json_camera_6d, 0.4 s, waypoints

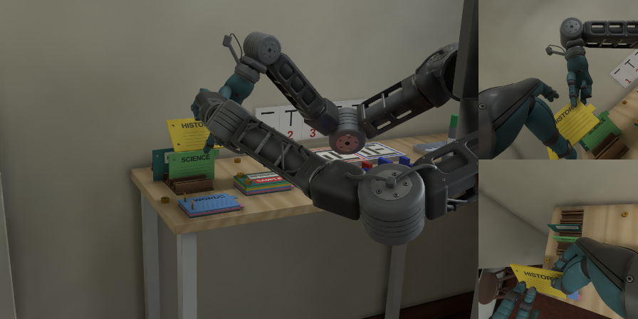R -66 -85 1428, -36 74 -56, -35 45 82, 1, tips 15 37 124, 24 53 126, 6 52 125, -10 43 55. L -78 -76 1357, -34 43 84, 11 90 -42, 96, tips 15 11 123, 24 -105 125, 6 -106 125, -10 -40 66. Base. Camera 541, 2 -95 -30
{"right": {"position": [-0.066, -0.085, 1.428], "rotation": [-0.862, -0.497, -0.100, -0.354, 0.449, 0.820], "gripper": 0.001, "thumb": [0.015, 0.037, 0.124], "index": [0.024, 0.053, 0.126], "middle": [0.006, 0.052, 0.125], "ring": [-0.010, 0.043, 0.055]}, "left": {"position": [-0.078, -0.076, 1.357], "rotation": [0.933, 0.053, 0.357, 0.109, 0.902, -0.418], "gripper": 0.096, "thumb": [0.015, 0.011, 0.123], "index": [0.024, -0.105, 0.125], "middle": [0.006, -0.106, 0.125], "ring": [-0.010, -0.040, 0.066]}, "base": [0.000, 0.000, 0.000]}

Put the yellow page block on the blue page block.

{"right": {"position": [-0.066, -0.085, 1.428], "rotation": [-0.862, -0.498, -0.100, -0.354, 0.449, 0.820], "gripper": 0.000, "thumb": [0.017, 0.048, 0.120], "index": [0.023, 0.048, 0.123], "middle": [0.006, 0.049, 0.123], "ring": [-0.010, 0.042, 0.056]}, "left": {"position": [-0.080, -0.076, 1.367], "rotation": [0.921, -0.006, 0.389, 0.182, 0.890, -0.418], "gripper": 0.096, "thumb": [0.015, 0.011, 0.123], "index": [0.024, -0.105, 0.124], "middle": [0.006, -0.106, 0.125], "ring": [-0.010, -0.041, 0.065]}, "base": [0.000, 0.000, 0.000]}
